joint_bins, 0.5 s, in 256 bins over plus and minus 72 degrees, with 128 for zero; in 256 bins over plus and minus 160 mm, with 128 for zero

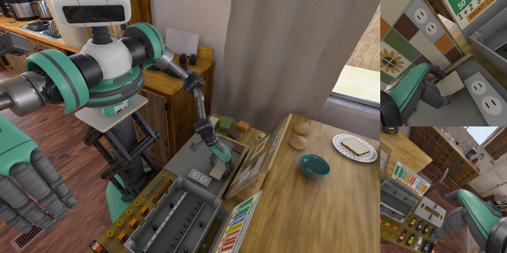R joints -5 94 48 103 93 -91 16, 408 -435 1291, 0 -1 -100, 100 0 0, 96, tips 15 -12 123, 21 106 124, 4 106 125, -13 107 122, -28 104 102. L joints 44 30 -64 96 17 -71 60, 518 70 842, 0 1 -100, -100 1 0, 47, tips 15 -16 124, 23 -78 125, 6 -78 125, -10 -42 56, -22 -42 51. Torso joints 322. Base. Camera 680 -458 1556, -39 64 -66, 85 53 2

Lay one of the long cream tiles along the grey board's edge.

128 128 128 128 128 128 128 255 128 128 128 128 128 128 128 128 128 128 128 128 128 128 128 127 128 128 124 129 132 126 88 128 137 130 128 124 129 128 122 130 128 128 128 128 128 128 128 128 128 128
